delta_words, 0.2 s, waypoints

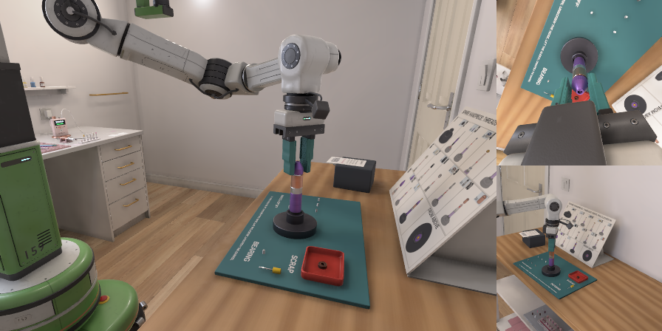R 105 186 588, 0 100 0, 91 0 42, 31. Base. Camera 340, 0 29 96, 100 0 0

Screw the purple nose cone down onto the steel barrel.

R right 0 tipaway 0 close 31 B500500500
